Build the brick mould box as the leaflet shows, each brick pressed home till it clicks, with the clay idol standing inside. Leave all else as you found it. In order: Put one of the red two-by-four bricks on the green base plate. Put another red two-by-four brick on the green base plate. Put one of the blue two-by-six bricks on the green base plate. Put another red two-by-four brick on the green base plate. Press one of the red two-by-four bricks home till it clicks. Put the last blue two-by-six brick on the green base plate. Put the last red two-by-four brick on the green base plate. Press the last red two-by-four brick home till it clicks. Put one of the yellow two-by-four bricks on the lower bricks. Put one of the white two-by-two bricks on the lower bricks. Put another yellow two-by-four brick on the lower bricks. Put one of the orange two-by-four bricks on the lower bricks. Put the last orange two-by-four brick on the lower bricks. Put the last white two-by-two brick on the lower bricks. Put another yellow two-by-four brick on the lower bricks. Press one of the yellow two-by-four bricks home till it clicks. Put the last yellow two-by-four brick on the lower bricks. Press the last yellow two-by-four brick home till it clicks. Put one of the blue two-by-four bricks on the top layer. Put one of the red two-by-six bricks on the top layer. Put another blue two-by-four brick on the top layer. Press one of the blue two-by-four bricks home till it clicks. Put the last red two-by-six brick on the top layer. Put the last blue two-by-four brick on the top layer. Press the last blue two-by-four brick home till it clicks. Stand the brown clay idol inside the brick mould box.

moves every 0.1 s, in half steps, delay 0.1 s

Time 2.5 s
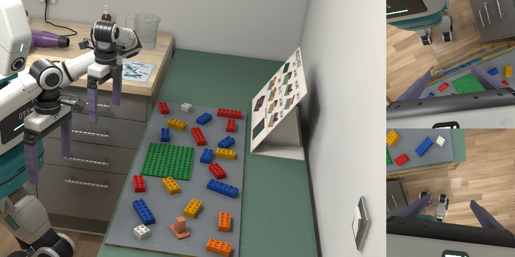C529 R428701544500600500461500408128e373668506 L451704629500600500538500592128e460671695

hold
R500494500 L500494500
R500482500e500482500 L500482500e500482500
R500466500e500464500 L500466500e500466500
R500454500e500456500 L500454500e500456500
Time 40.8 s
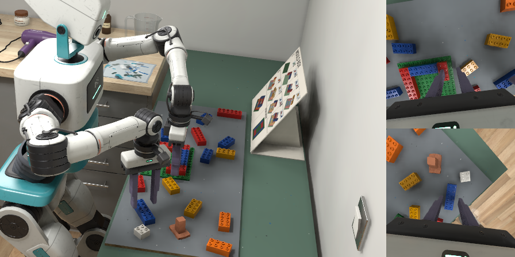C529 R488738563500600500411500455048e438665507 L510741611500600501492501400039e496661683

R503524499 L500506500
R503548499500500500495 L500490500
R503542499 L500486500
R500522500
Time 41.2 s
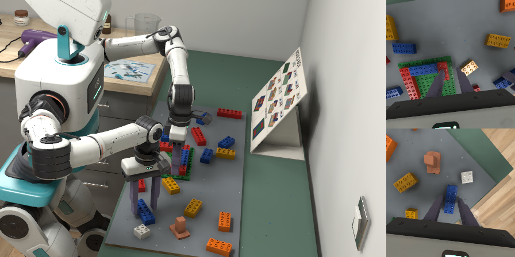C529 R489745562500600500411500455048e439667507 L510740611500600501492501400038e496661683

hold
R500504500
hold
R500500500500500500460
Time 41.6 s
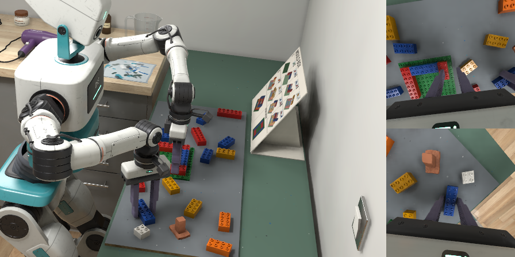C529 R489747563500600500411500455043e439668507 L510739611500600500492500400038e496660684

R500500500500500500460
R500500500500500500490
R500500500500500500490
R500500500500500500490
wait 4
R500480509500502500500 L517488515500500500510
R502464523500504500500 L537480533500502500500
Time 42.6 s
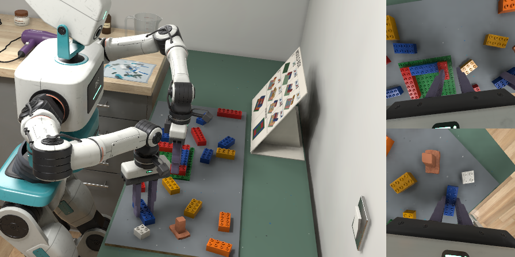C529 R489747563500600500411500455030e439668507 L510739611500600500492500400038e496660684

R503462551499510502500 L557480552498504499500
R504466574499516502500e557448543 L570486565500504500500
R504472588500520500500 L580492573500504500500
R503480594503520499500 L581496573500504500500
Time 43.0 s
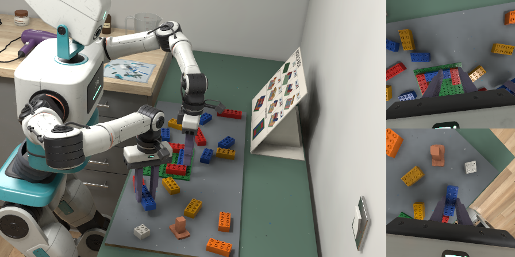C529 R489739573500600499408500462030e447660512 L521735622500600500490500401048e497660693

R502486596503520499500 L581500573501504498500
R502488596502522501500e560460571 L581502571501504498500
R504490597502522501500e556462579 L577506569500504500500
R506492598503520499500e551470580 L573510564501504498500
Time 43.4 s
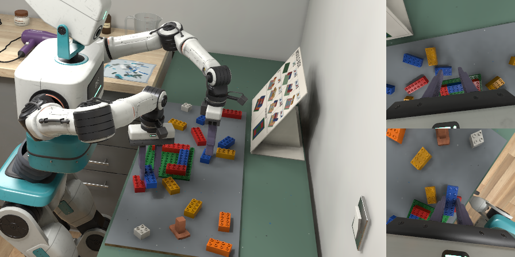C529 R490735594500600499403500477030e461651527 L539735638500600500486500401048e498663701

R504496597503520499500 L556514549
R502498596501522498500 L535516532
R504500597501522498500 L517512515
R503504594503520499500
